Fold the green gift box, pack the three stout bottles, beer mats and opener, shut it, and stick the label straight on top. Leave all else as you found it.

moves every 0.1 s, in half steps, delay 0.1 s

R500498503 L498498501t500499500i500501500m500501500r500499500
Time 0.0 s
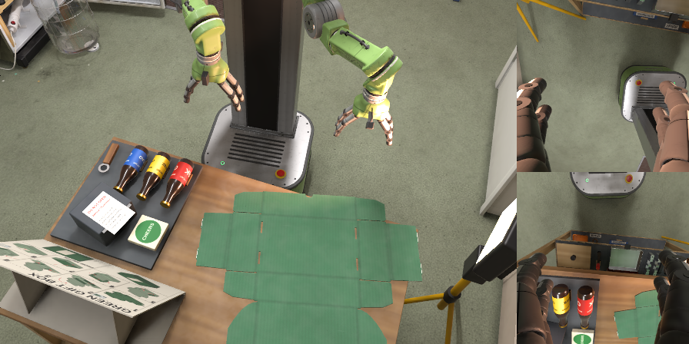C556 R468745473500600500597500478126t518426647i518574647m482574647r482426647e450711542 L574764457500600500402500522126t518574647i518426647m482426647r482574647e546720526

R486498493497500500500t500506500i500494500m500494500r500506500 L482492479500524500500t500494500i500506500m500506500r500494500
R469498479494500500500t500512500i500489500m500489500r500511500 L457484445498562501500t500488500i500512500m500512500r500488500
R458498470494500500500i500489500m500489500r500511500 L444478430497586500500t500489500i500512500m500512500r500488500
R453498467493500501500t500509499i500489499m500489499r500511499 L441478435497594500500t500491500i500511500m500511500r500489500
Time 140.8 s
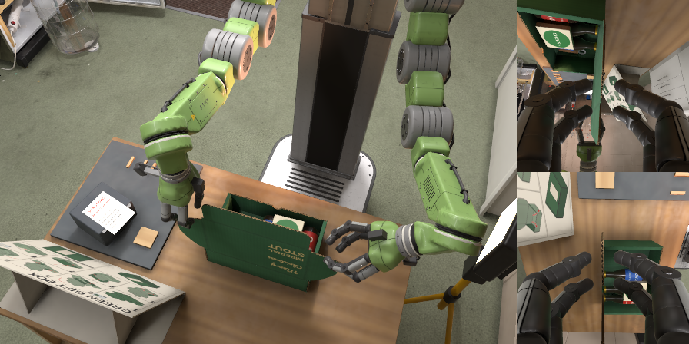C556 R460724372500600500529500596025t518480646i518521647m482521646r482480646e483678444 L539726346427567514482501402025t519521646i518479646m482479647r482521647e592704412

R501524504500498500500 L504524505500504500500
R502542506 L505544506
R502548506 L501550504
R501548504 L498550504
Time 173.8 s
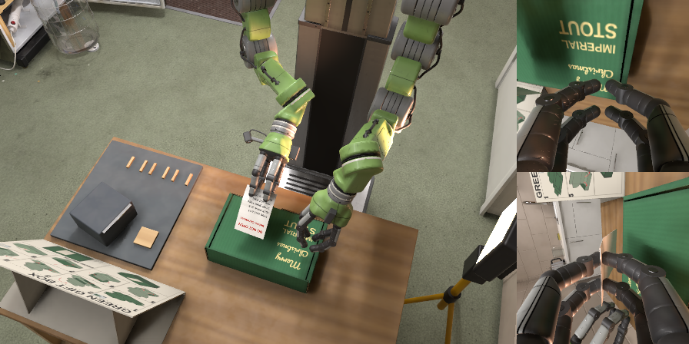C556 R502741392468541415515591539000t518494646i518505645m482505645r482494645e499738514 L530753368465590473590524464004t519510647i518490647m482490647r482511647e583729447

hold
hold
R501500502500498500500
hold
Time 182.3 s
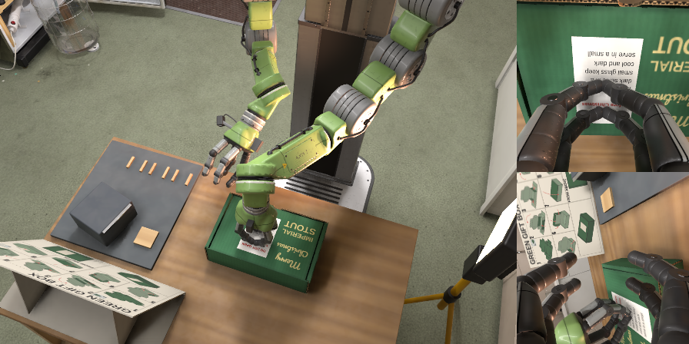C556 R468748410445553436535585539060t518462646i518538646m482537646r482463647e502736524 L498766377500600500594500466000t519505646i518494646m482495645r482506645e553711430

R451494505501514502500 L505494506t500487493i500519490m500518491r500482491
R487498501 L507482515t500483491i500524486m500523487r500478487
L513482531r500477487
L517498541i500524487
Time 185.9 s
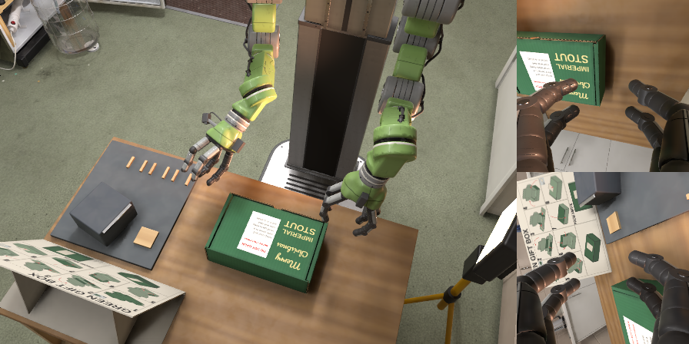C556 R461747410440553440537585538060t518462646i518538646m482538646r482462647e503737522 L548741375473596488591521465059t519537647i518463647m482462647r482537647e587718447

hold
hold
hold
hold
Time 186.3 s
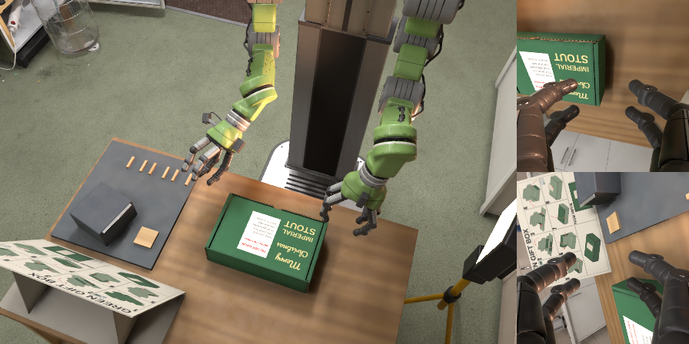C556 R462747411440553440537585538060t518462646i518538646m482538646r482462647e503737522 L548741375473596488591521465059t519537647i518463647m482462647r482537647e587718447

hold
hold
hold
hold
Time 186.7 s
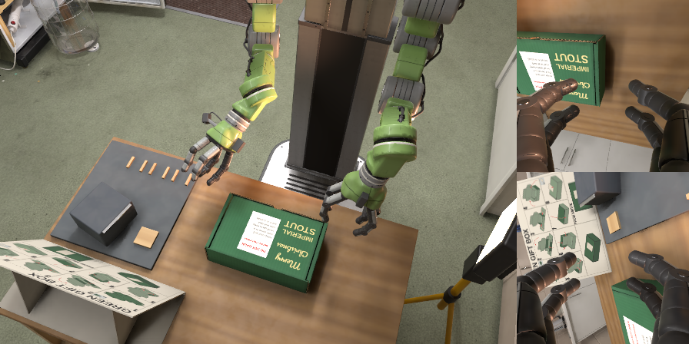C556 R462747411440553440537585538060t518462646i518538646m482538646r482462647e503737522 L548741375473596488591521465059t519537647i518463647m482462647r482537647e587718447

done
